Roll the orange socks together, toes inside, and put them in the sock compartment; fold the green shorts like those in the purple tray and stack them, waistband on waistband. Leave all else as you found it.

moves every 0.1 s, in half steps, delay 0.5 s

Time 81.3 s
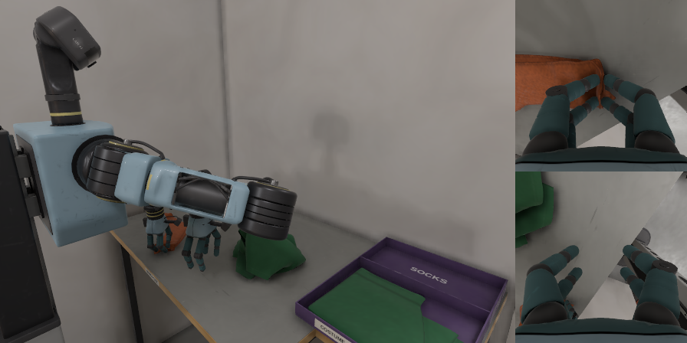C516 R459614434500600501463500407059t519462631i519537631m481537631r481463631e503552371 L408640492501600509489509401002t518510629i519492629m481491629r481507629e333587504

L501478513473500502500t500489495
L500478515471500503500r500483491
L501478518471500503500
L502478522468500504500
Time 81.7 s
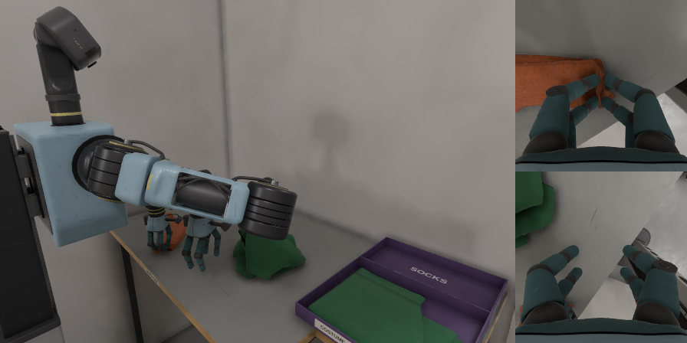C516 R459614434500600500463500407059t519462631i519537631m481537631r481463631e503552371 L408638493500600501489501401002t518510629i519492629m481491629r481507629e333586504

L502482522468500504500
L503486525466500504500
L502490527466500504500
L504494527464500503500
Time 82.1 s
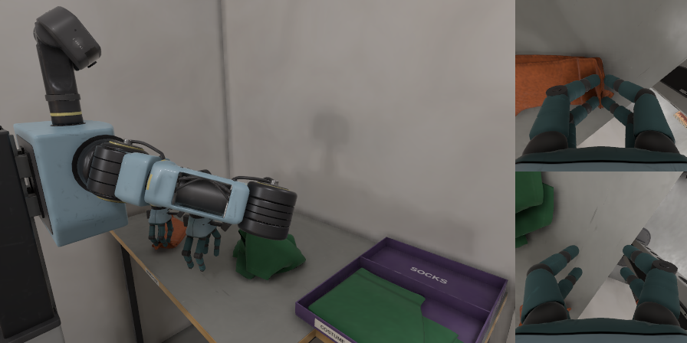C516 R459614434500600501463500407059t519462631i519537631m481537631r481463631e503552371 L408635495498599486489486402002t518510629i519492628m481491629r481507629e333585506

L502496527466500504500
L503498529466500504500e527494517
L502500529468500504500e527486524
L503502529471500503500e528480528
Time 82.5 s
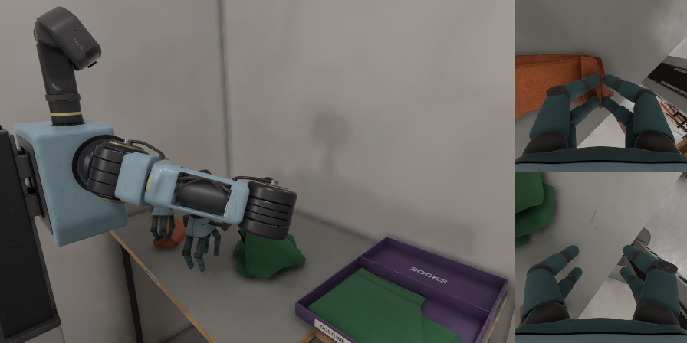C516 R459614434500600501463500407059t519462631i519537631m481537631r481463631e503552371 L409632499496595468489468406002t518511629i519492628m481491629r481508629e335584508

L503506529473500504500e531482525
L502510529475500503500e534490518
L501514524475500503500e535498510
L501518520480500503500e534500507
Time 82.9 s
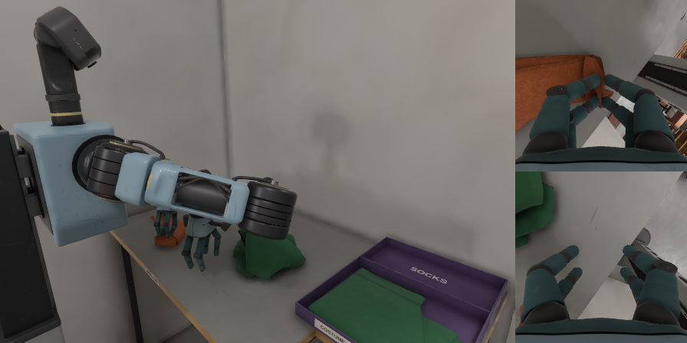C516 R459614434500600501463500407059t519462631i519537631m481537631r481463631e503552371 L409631503494586450490450414002t518511630i519493628m481491629r481508629e338584509

L500520515484500502500e530498506
L500514511491500501500
L500508504
hold
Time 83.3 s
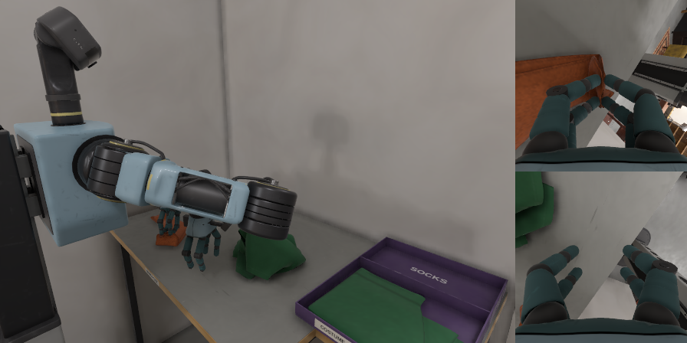C516 R459614434500600500463500407059t519462631i519537631m481537631r481463631e503552371 L410632508493577437491436424002t518511630i519493628m481492629r481508629e343581514

hold
hold
L500498500506500500500t500485493i500519490m500520489r500479488
L499498502513500499500t500484492i500521488m500522487r500477486
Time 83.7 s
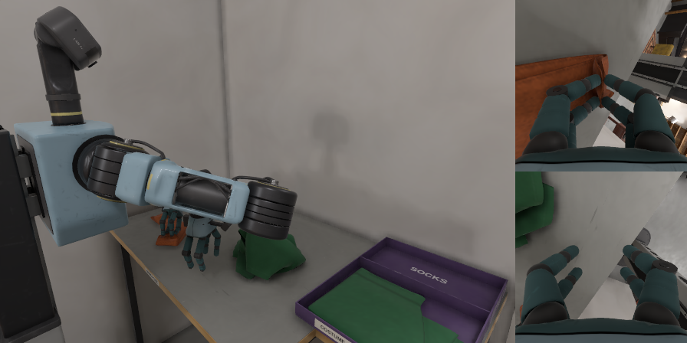C516 R459614434500600500463500407059t519462631i519537631m481537631r481463631e503552371 L410635511492571430492429430002t518511630i519493628m481492629r481508629e348581515

L500496504519500497500t500488495i500515493m500517492r500482491
L500496506520498497500t500489495i500513494m500515493r500485492
L500496506520498497500t500493497i500508497m500510496r500490495
L500498506522498498500t500501500i500497501m500499500r500501500
L500498506523500496500t501506501i500490503m500491502r500509502
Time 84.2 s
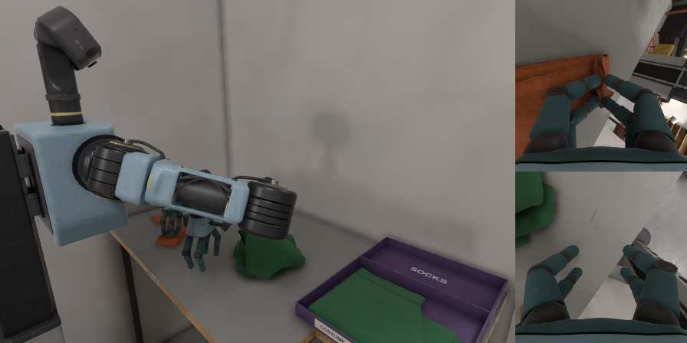C516 R459614434500600500463500407059t519462631i519537631m481537631r481463631e503552371 L410635511492572431492430429001t518511630i519493628m481492629r481508629e348581515

L500498506525500497500t501508501i500488503m500489502r500512502
L500498506527500496500t500508501i500488502m500489502r500512502
L500498504529500497500t500506501m500492501
L500498504529500497500t500504500i500495500m500495500r500505500
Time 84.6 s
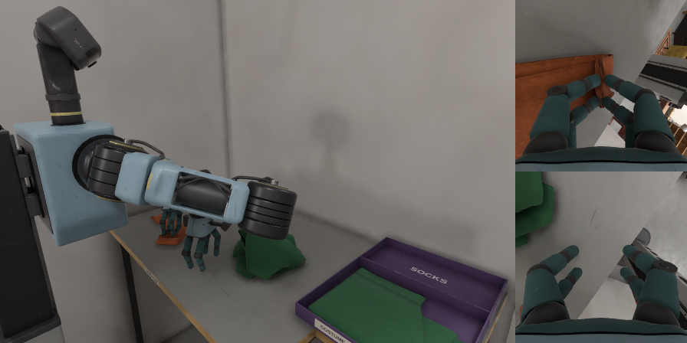C516 R459614434500600500463500407059t519462631i519537631m481537631r481463631e503552371 L410635512493579439491439421002t518511630i519493628m481492629r481508629e345580515

L500498504530500495500t500504500i500496500m500496500r500504500
L499498504532500496500m500497500
L499500502532500496500r500502500
L500500500534500496500
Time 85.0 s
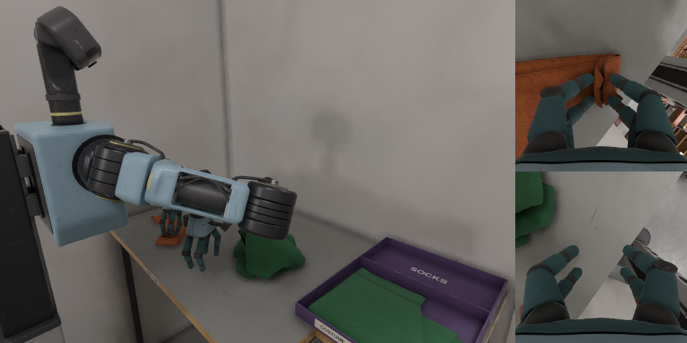C516 R459614434500600500463500407059t519462631i519537631m481537631r481463631e503552371 L411635514495587452490451413022t519520631i519481631m481481631r481519631e342578516

L500500500534500496500t500501500i500499500m500499500r500501500
L499500497534500496500m500499500
L499502497535500494500
L498506495534500496500
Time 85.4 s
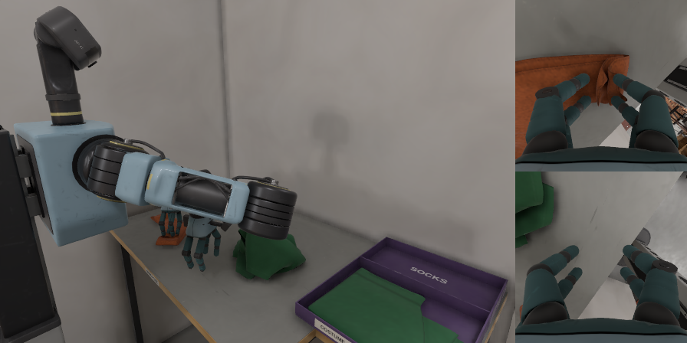C516 R459614434500600500463500407059t519462631i519537631m481537631r481463631e503552371 L411635515496595468490468406031t519524631i519476631m481477631r481523631e339577516

L498510495532500496500
L500508496523500496500
hold
hold
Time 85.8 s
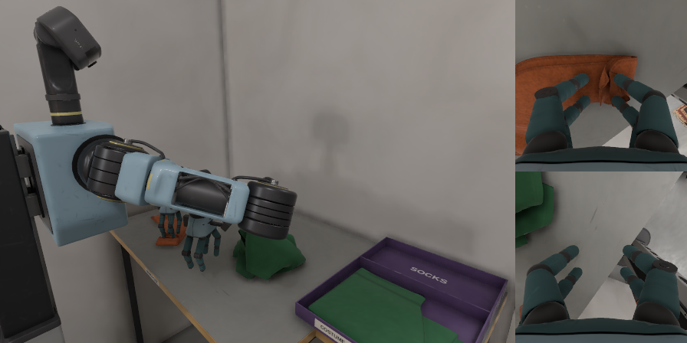C516 R459614434500600500463500407059t519462631i519537631m481537631r481463631e503552371 L411636516498599486489486402033t519525631i519475631m481476631r481524631e336576516

Lr500501500
hold
hold
hold
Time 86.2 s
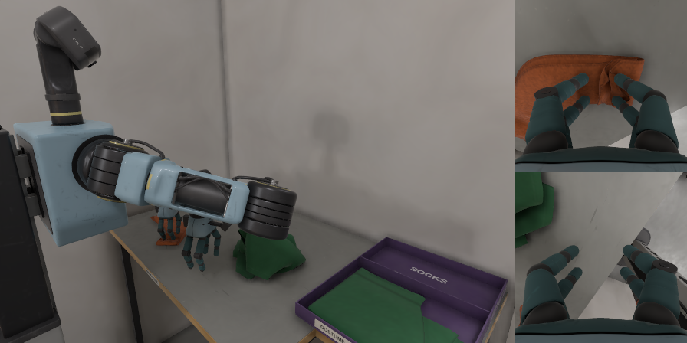C516 R459614434500600500463500407059t519462631i519537631m481537631r481463631e503552371 L411637516500600503489503401033t519525631i519475631m481475631r481525631e334576515

hold
hold
Lr500500499
hold
hold
hold
hold
Lr500500501
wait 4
L499492497
L497482497502502501500t500501500i500499500m500499500r500501500
L498474495
L498472495504502500500t500503500i500497500m500497500r500503500
L498470488512500498500m500497500
L497470480520500497500t500504500i500495500m500495500r500504500
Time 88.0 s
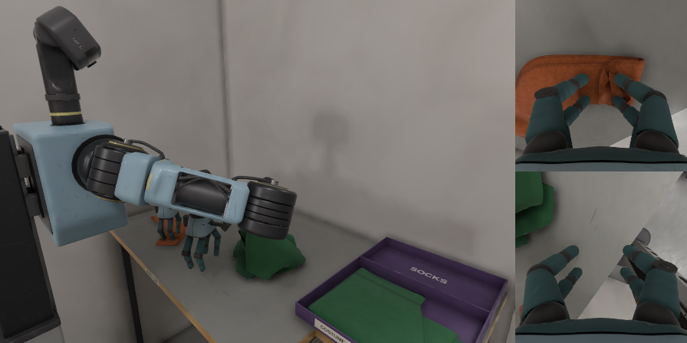C516 R459614434500600500463500407059t519462631i519537631m481537631r481463631e503552371 L411637516501600504489504401034t519525631i519475631m481475631r481525631e334576515

L497472471525500497500
L494478465527500498500t500504500i500495500m500496500r500504500
L494488467527500498500i500497500m500497500
L495496470527500498500t500504500i500496500m500496500r500504500
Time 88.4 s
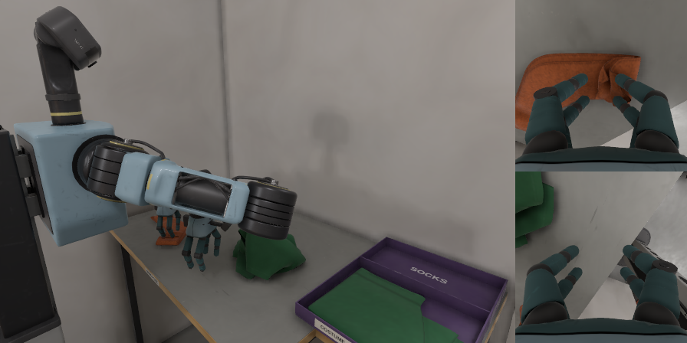C516 R459614434500600500463500407059t519462631i519537631m481537631r481463631e503552371 L411633515501600505488505401037t519527631i519474631m481474631r481527631e334576515

L495504474525500497500
L496508477520500497500i500498500
L498508484514500497500
hold
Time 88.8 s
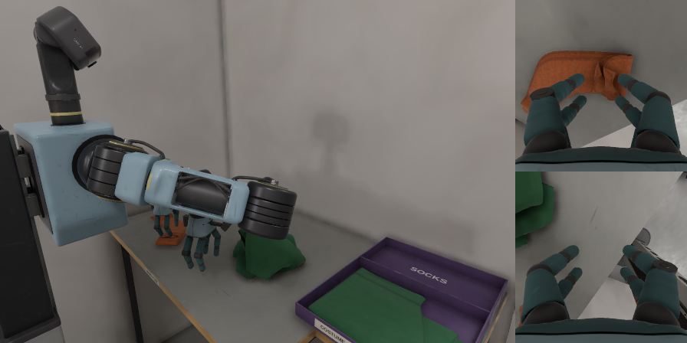C516 R459614434500600500463500407059t519462631i519537631m481537631r481463631e503552371 L410629511502598519488519403046t519531631i519469631m481469631r481530631e334576515

hold
hold
hold
L501504498497500501500t500499500
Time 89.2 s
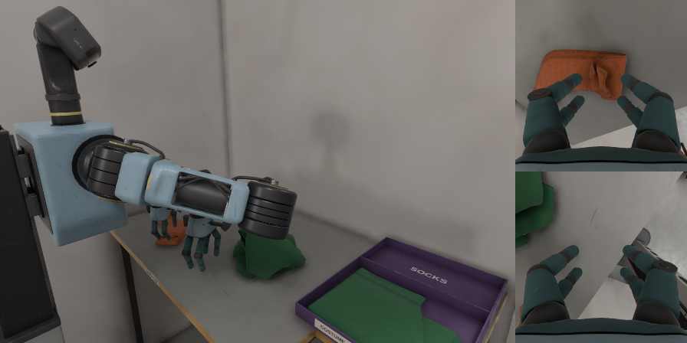C516 R459614434500600500463500407059t519462631i519537631m481537631r481463631e503552371 L410629507503595532489532406051t519534631i519466631m481466631r481533631e335579513

L501508496493500501500i500501500m500501500r500499500
L503514497491500501500t500496499i500507499m500507499r500493499
L503516497488500502500t500499500i500501500m500501500r500499500
L503520497487500501500t500496499i500506499m500506499r500494499
L503522497485498500500t500500501i500499500m500499500r500501500
L501522498487498501500
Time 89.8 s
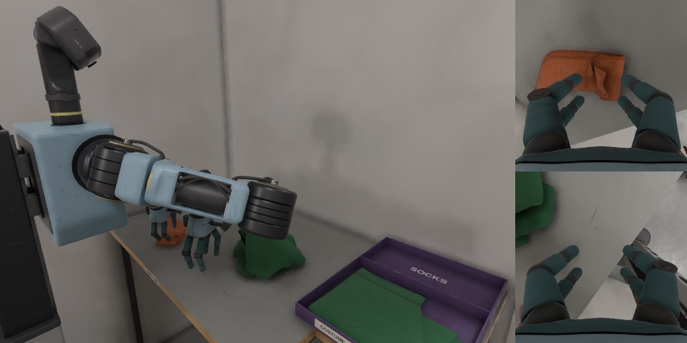C516 R459614434500600500463500407059t519462631i519537631m481537631r481463631e503552371 L410630507504594534489534407052t519534631i519466631m481466631r481533631e335580513

L500522500487500501500t500500501i500499500m500499500
L498520499488500502500t500499500
L498518499491500501500
L498510499494500500500
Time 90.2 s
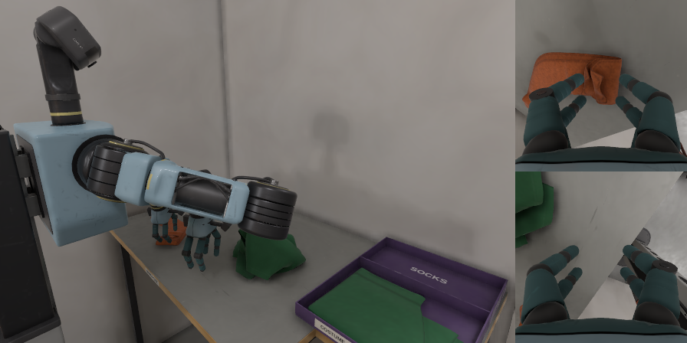C516 R459614434500600500463500407059t519462631i519537631m481537631r481463631e503552371 L411633506503596528489528405046t519532631i519470631m481470631r481530631e336580512

hold
hold
hold
L498500499
